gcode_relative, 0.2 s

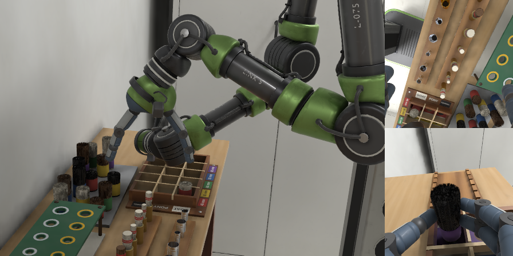R 413 -260 71, -2 -93 -37, -100 2 0, 24, tips 0 -22 145, 12 20 146, -12 19 146. L 360 161 223, 0 0 -100, 96 26 0, 126, tips 0 75 145, 12 -74 147, -12 -74 147. Base. Camera 160 1187 675, 11 -93 -36, -99 -14 5

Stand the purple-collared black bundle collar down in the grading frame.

T1 G91 G1 X-0.1 Y0.2 Z-5.3 A0.0 B0.0 C0.0 S9.4
